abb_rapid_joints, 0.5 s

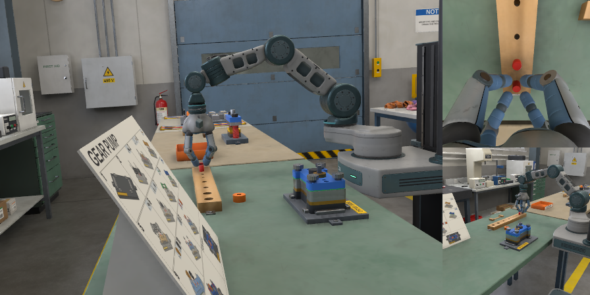R joints 70 -66 42 73 0 66 42, 594 -185 905, 0 0 -100, 70 -71 0, 27, tips 0 -23 158, 23 0 158, 0 23 157, -23 0 158. Torso joints 567. Base. Camera 656 1271 1177, -9 -98 -16, -99 10 -6
MoveAbsJ [69.6,-66.1,41.6,72.6,0.0,65.9,41.8], vmax, fine, tool0;
g_MoveTo 27.1;
Set_thumb [0.0,-23.0,157.8];
Set_index [22.7,0.0,157.6];
Set_middle [0.0,23.1,157.3];
Set_ring [-22.8,0.0,157.5];
Set_torso [567.0];
Set_base [0.0,0.0,0.0];

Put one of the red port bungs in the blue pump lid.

MoveAbsJ [69.4,-65.8,42.0,72.4,0.0,65.6,41.7], vmax, fine, tool0;
g_MoveTo 11.4;
Set_thumb [0.0,-12.9,158.0];
Set_index [13.8,0.0,157.7];
Set_middle [0.0,15.1,157.4];
Set_ring [-14.8,0.0,157.6];
